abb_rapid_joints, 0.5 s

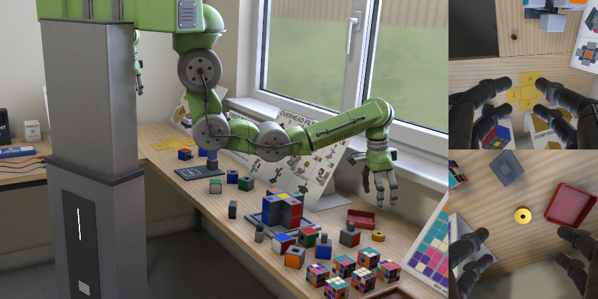R joints 48 11 55 46 135 128 46, 442 -600 150, 12 -12 -99, 76 65 1, 81, tips 19 -48 146, 18 49 147, -18 48 147, -18 -47 146. L joints 35 -3 87 47 121 146 -30, 491 485 310, 28 20 -94, 40 87 30, 26, tips 19 21 146, 18 -21 146, -18 -21 147, -18 21 146. Torso joints 671. Base. Camera -840 -938 680, 78 55 -31, 58 -81 3
T_ROB_R: MoveAbsJ [48.4,11.3,54.7,46.0,134.9,127.8,45.7], vmax, fine, tool0;
T_ROB_R: g_MoveTo 80.7;
T_ROB_R: Set_thumb [18.6,-48.1,146.4];
T_ROB_R: Set_index [18.4,48.6,146.8];
T_ROB_R: Set_middle [-18.4,47.8,146.5];
T_ROB_R: Set_ring [-18.4,-47.4,146.2];
T_ROB_L: MoveAbsJ [34.9,-2.8,87.3,47.4,120.9,146.3,-30.1], vmax, fine, tool0;
T_ROB_L: g_MoveTo 26.4;
T_ROB_L: Set_thumb [18.6,21.0,146.1];
T_ROB_L: Set_index [18.4,-21.3,146.5];
T_ROB_L: Set_middle [-18.4,-21.3,146.7];
T_ROB_L: Set_ring [-18.4,20.8,146.2];
Set_torso [671.4];
Set_base [0.0,0.0,0.0];

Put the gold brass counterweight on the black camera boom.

T_ROB_R: MoveAbsJ [48.1,12.3,44.7,47.5,141.2,115.8,52.8], vmax, fine, tool0;
T_ROB_R: g_MoveTo 54.0;
T_ROB_R: Set_thumb [18.5,-33.4,146.0];
T_ROB_R: Set_index [18.4,31.7,145.8];
T_ROB_R: Set_middle [-18.4,30.7,145.5];
T_ROB_R: Set_ring [-18.4,-30.5,145.2];
T_ROB_L: Set_thumb [18.6,21.4,145.6];
T_ROB_L: Set_index [18.4,-21.3,147.0];
T_ROB_L: Set_middle [-18.4,-21.2,146.7];
T_ROB_L: Set_ring [-18.4,20.6,145.8];
